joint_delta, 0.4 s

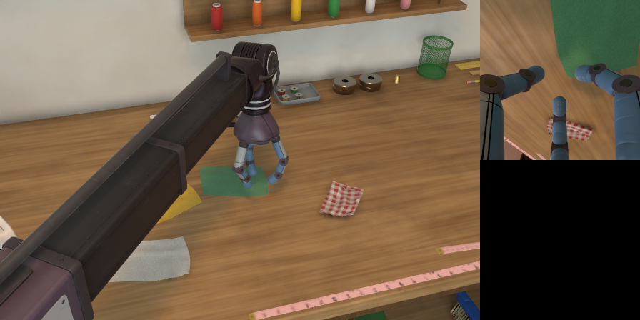R joints -5 216 215 -6 -97 17, 889 53 852, -11 -11 -99, 97 -21 -9, 41, tips 0 -29 146, 25 14 147, -25 14 147. Torso joints 615. Camera 84 -362 1580, 69 39 -60, 49 -87 0

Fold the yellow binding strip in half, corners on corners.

R482490490515517852499i500500500m500500500
